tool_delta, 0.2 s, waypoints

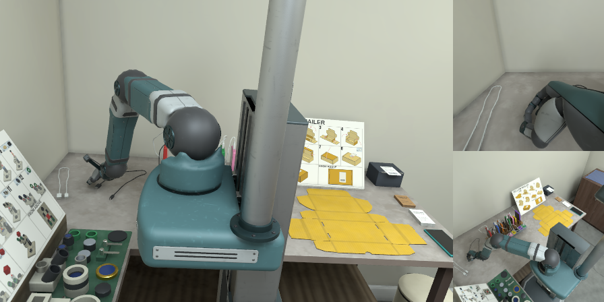R -460 687 1309, -69 72 13, 15 -4 99, 0, tips 17 39 106, 19 51 107, 6 44 68. Base. Camera 707, 4 37 93, 100 -10 0

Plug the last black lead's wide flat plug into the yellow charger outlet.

R488496505500500500500t500502499i500499499m500500500 B500500500
